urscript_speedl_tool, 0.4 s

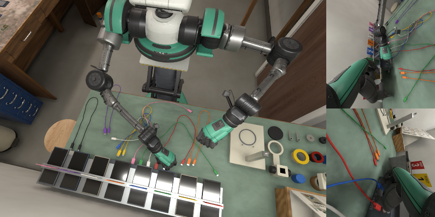R 7 872 84, -13 86 -50, 97 0 -24, 5, tips 18 33 106, 19 60 108, 6 45 62, -10 43 56, -22 41 51. L 188 679 159, 9 93 -36, 97 0 23, 14, tips 17 -27 106, 17 -67 108, 7 -44 74, -10 -40 66, -21 -39 60. Base. Camera 909, 0 91 42, 100 0 0

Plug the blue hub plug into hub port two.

speedl(in_tool([-0.002, -0.001, 0.003, 0.00, 0.00, 0.00]), a=5) # right
rq_move(255) # right
set_thumb([0.000, 0.000, 0.000]) # right
set_index([0.000, 0.000, 0.000]) # right
set_middle([0.000, 0.000, 0.000]) # right
set_ring([0.000, 0.000, 0.000]) # right
set_little([0.000, 0.000, 0.000]) # right
speedl(in_tool([0.000, 0.000, 0.000, 0.00, 0.00, 0.00]), a=5) # left
rq_move(217) # left
set_thumb([0.000, 0.000, 0.000]) # left
set_index([0.000, 0.000, 0.000]) # left
set_middle([0.000, 0.000, 0.000]) # left
set_ring([0.000, 0.000, 0.000]) # left
set_little([0.000, 0.000, 0.000]) # left
set_base([0.000, 0.000, 0.000])
